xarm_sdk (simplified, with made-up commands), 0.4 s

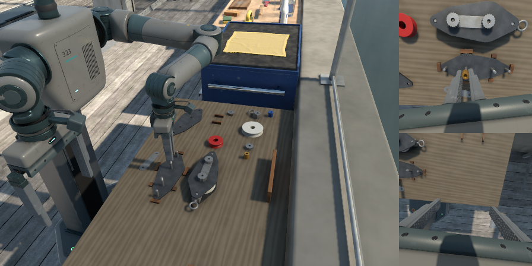R 410 -471 262, 0 0 -100, 0 -100 0, 128. L 465 -95 70, 0 0 -100, 22 -98 0, 17. Base. Camera 834 -784 739, -28 75 -60, 95 32 -4
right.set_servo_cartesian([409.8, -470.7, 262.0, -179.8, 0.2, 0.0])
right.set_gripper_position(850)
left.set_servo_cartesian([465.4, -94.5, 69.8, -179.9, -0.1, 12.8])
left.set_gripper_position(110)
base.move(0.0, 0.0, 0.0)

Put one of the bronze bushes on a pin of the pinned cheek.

right.set_servo_cartesian([409.9, -470.1, 262.3, -179.9, 0.1, 0.0])
left.set_servo_cartesian([464.5, -95.9, 66.7, -180.0, 0.1, 12.8])
left.set_gripper_position(1)
base.move(0.0, -0.1, 0.0)
